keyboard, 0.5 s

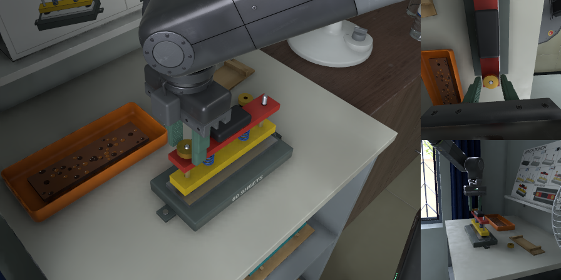R -18 449 411, 0 100 0, 70 0 -71, 38. Camera 576, 2 73 69, 100 -3 0

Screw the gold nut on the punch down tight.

> q1 x38
